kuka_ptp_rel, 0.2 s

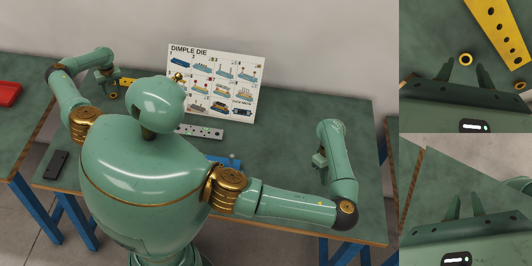R joints 72 77 -69 105 128 -138 23, 373 -492 194, -20 -28 -94, -82 57 0, 27. L joints 80 64 -101 65 116 -77 -105, 471 534 50, 0 0 -100, 79 -61 0, 52. Torso joints 390. Base. Camera -445 -415 1352, 54 28 -79, 47 -88 0

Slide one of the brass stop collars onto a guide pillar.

L: PTP_REL {A1 -2.62, A2 -1.70, A3 0.34, A4 -2.71, A5 -0.32, A6 2.59, A7 -2.00}
